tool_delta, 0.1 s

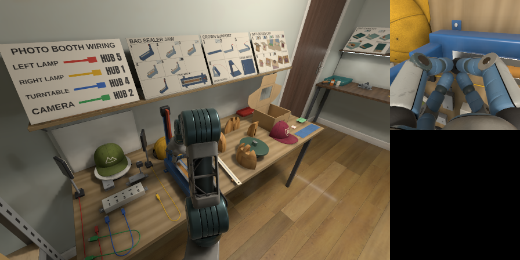R -105 625 691, -21 93 30, -22 26 -94, 14, tips 0 -17 158, 16 0 157, 0 16 157, -16 0 157. Base. Head -52 33. Camera 750, 0 55 84, 100 0 0

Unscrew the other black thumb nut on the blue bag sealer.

R499499497500500475499t500501500i500500501m500500500r500500500 B500500500 E500501
